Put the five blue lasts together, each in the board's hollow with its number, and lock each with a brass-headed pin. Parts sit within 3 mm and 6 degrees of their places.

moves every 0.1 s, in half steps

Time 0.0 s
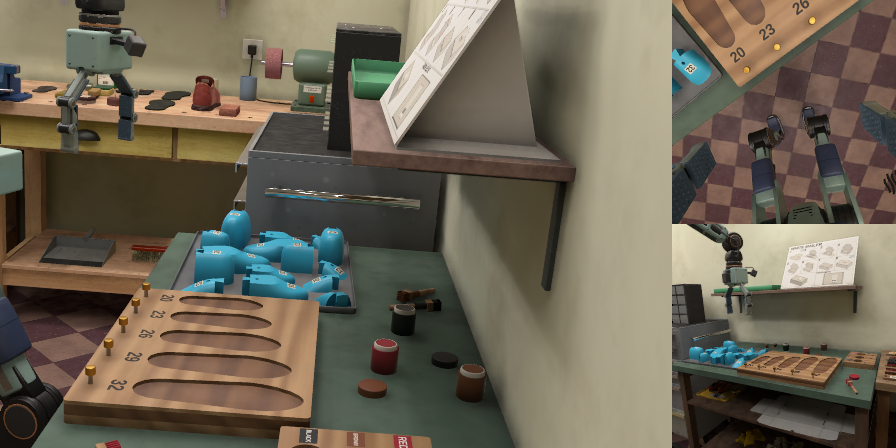C515 R410566593501600500466500406138e337463631

hold
B504500505
B514499518
B528499535
B541499549
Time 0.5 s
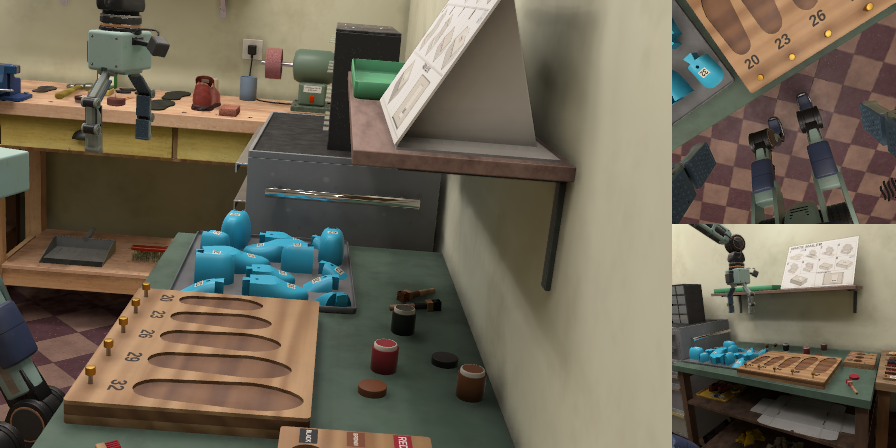C515 R421566597501600500473500404138e343463630

B550499560
B553499565
B553499565
B547500559
B539500549
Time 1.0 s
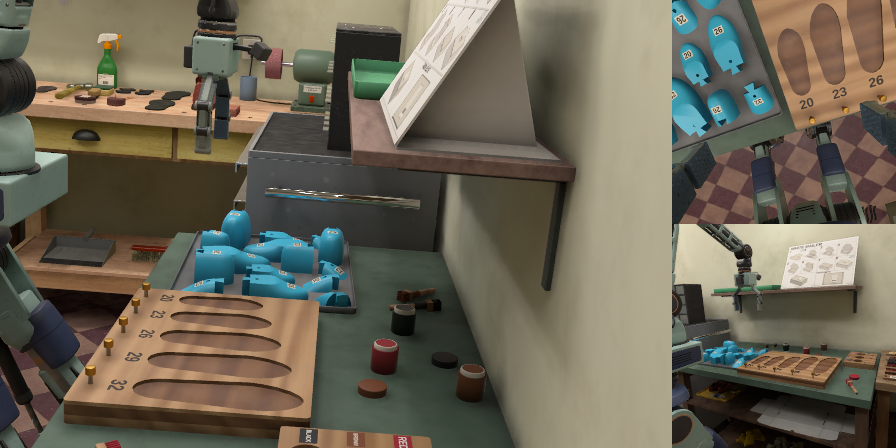C515 R455566616500600500496500400138e372463629

B527499534
B513499516
hold
hold
hold
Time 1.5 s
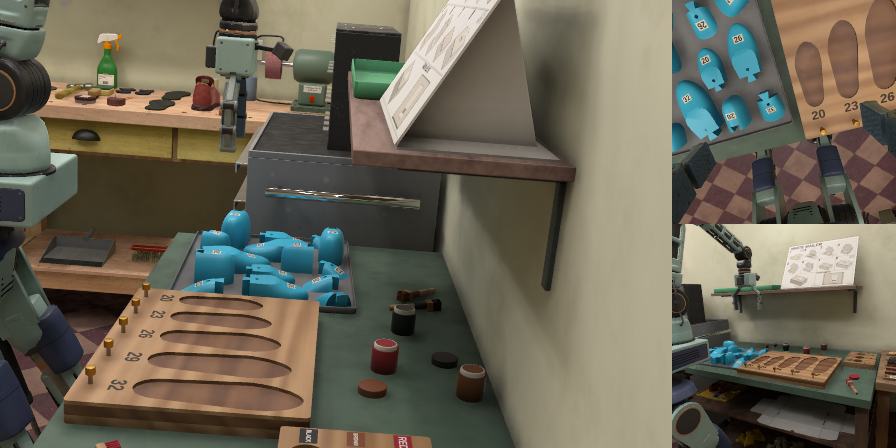C515 R461566620501600500500500400138e380463630

hold
hold
hold
R500506500e500506500
R500520500e500520500
R500536500e500534500
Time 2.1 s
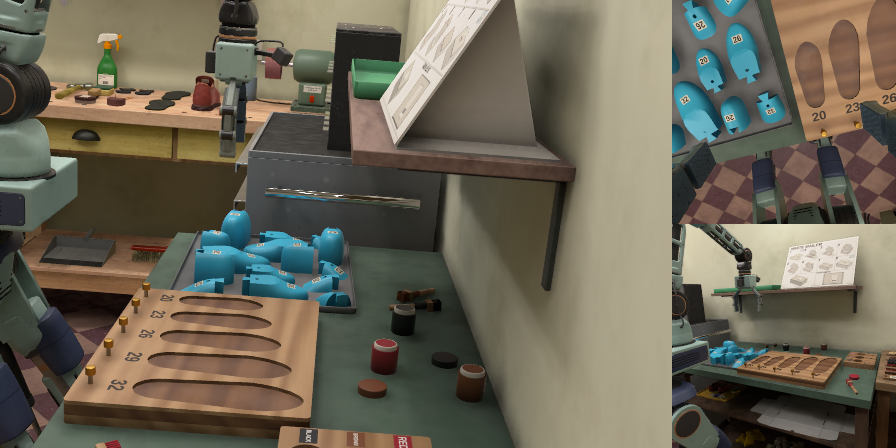C515 R461569620501600500500500400138e379465630

R500548500e503542499
R500552500e504544500
R500546500e502542501
R500540500e500540500
R500538500e498540499
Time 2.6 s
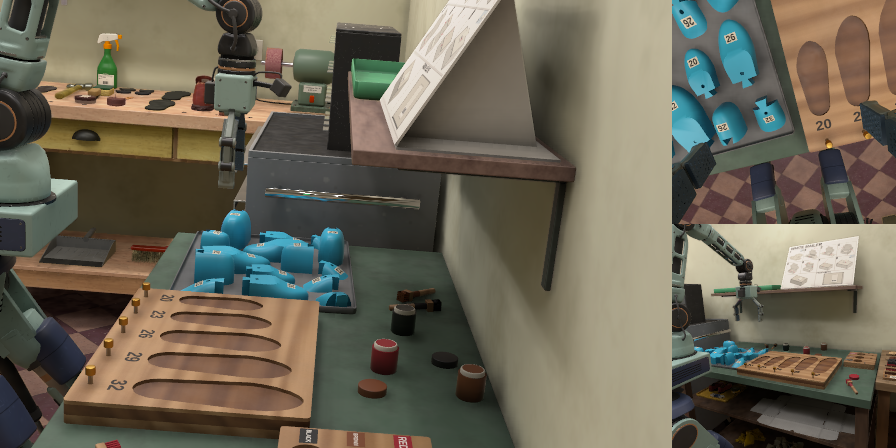C515 R461582620501600500500500400138e380476630

R500530500e496540500
R500516500e495528502
hold
R500498500
R500500500
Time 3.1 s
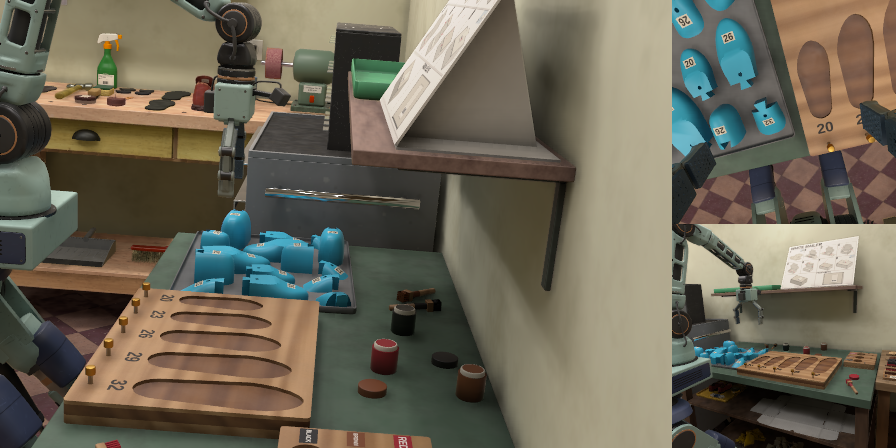C515 R461585620501600500500500400138e379482630

hold
hold
R503504508500496500500
R509506518501490498500
R522512537499480497500
R533518557500470496500
